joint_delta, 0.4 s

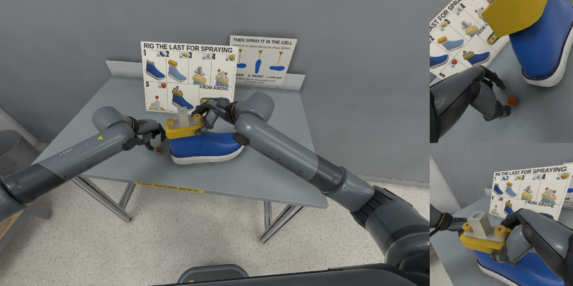R joints 28 39 -39 119 41 -54 70, 552 23 166, -9 70 -71, 99 12 0, 52, tips 17 14 124, 27 81 125, 6 82 125, -15 75 121. L joints 31 60 -47 108 52 -49 20, 590 194 42, 0 0 -100, -85 52 0, 24, tips 17 -19 123, 26 -74 125, 6 -44 75, -13 -40 66. Torso joints 725. Base. Head -4 51. Camera 126 -5 594, 63 -4 -78, -7 -100 0

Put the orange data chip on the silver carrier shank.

R501500500500501500499485t505540488i498475495m500486497r500500500 L488498496503485508505501t500500500i500500500m500500499r500500499 B500500500 E501500
